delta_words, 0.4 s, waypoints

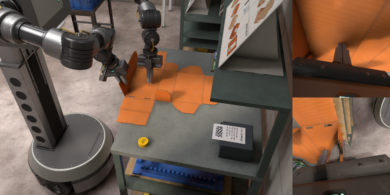R -138 855 1041, 32 94 13, -93 29 21, 9. L -21 889 1096, -5 96 -26, 98 -1 -21, 0. Base. Camera 1725, -3 67 74, 100 4 0

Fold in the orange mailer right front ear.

R left 5 up 30 ccw 1 open 35 L left 1 down 14 away 1 tipleft 1 open 5 B500500500
